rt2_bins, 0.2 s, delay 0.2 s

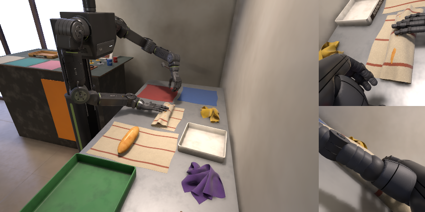R 455 -31 795, 58 0 -82, 82 0 58, 81, tips 103 1 27, 22 119 83, 4 132 82, -15 120 84, -34 103 71. L 500 152 912, -26 0 -97, -69 70 18, 32, tips 13 -17 104, 17 -61 105, 3 -62 106, -10 -63 102, -23 -64 92. Base. Camera 695 -962 1383, -21 85 -48, 97 26 3

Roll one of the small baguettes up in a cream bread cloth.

0 128 128 128 128 128 128 0 128 128 128 128 128 128 128 128 128 128 128 128 128 128 128 128 128 128 128 128 128 153 128 128 128 128 128 128 128 128 128 128 128 128 128 128 128 128 128 128
